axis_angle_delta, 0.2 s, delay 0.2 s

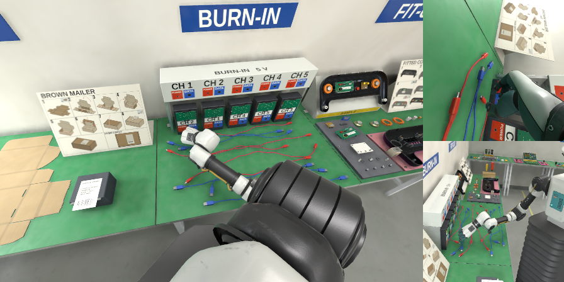R 474 -421 49, 30 -56 -77, 89 45 1, 11, tips 15 28 124, 15 65 125, 6 43 74, -10 40 66, -22 39 59. Base. Head -49 49. Camera 53 -63 688, 42 -49 -76, -75 -66 2

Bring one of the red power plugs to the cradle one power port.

position: 0.4 -0.1 -0.1; rotation: -0.92 -0.39 0.08 6.3; gripper: 1.1; thumb: 0.0 0.0 0.0; index: 0.1 0.0 0.0; middle: 0.0 0.0 0.1; ring: 0.0 0.0 0.1; little: 0.0 0.0 0.0
base: 0.0 0.0 0.0
